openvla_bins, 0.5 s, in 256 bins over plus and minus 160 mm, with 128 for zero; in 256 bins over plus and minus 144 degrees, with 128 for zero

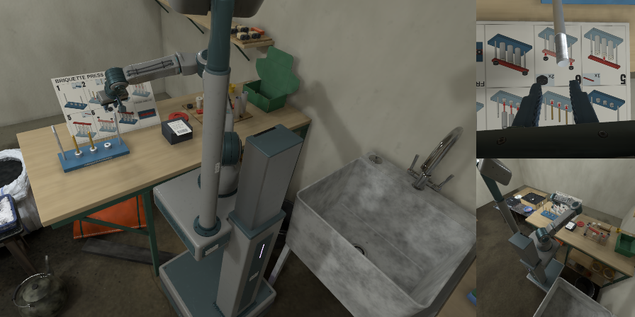R -562 -231 1211, -49 29 82, -73 38 -57, 32. Base. Camera 866, 11 -76 -65

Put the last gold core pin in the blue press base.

188 81 192 128 132 133 74 128 128 128
